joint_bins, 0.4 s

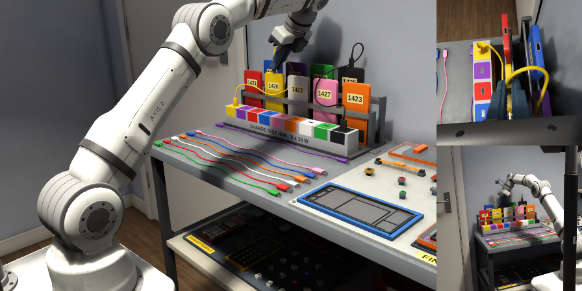R joints 0 44 44 35 89 -85, 742 127 964, 4 57 -82, 100 -8 -1, 6. Torso joints 266. Base. Camera -181 -621 1152, 63 70 -34, 72 -69 -7

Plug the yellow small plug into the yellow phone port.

128 128 136 128 122 124 0 128 128 128 128
